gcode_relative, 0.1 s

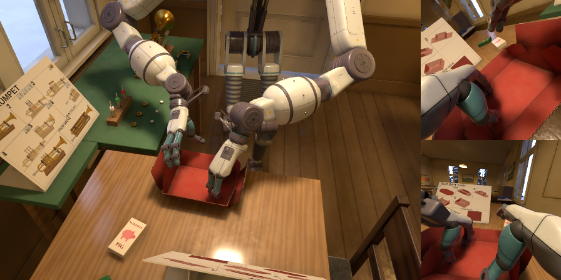R 611 -301 839, 51 33 -79, 83 -42 36, 119, tips 21 -44 131, 30 159 130, 6 159 133. L 673 -204 762, 0 0 -100, -86 52 0, 50, tips 21 -23 153, 30 -93 155, 6 -94 154. Camera 1324 -274 1591, -72 4 -69, 4 100 1

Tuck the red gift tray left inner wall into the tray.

T1 G91 G1 X-0.1 Y-1.1 Z-21.6
T2 G91 G1 X0.0 Y0.0 Z0.0 A0.0 B0.0 C0.0 S52.6
